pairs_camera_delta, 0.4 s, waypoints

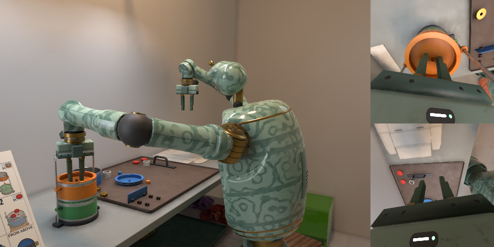R 10 -81 1660, -1 99 14, 94 5 -34, 36. L -358 177 1035, -1 99 12, 87 -5 49, 23. Base. Camera 462, 1 -99 -14

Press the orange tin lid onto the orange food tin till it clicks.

R: position x=+0 y=+0 z=+0 | L: position x=+6 y=-17 z=-5 rotation rx=+0.3 ry=-0.3 rz=-0.2 grip=+1 | base forward=+0 left=+0 turn_left=+0.0
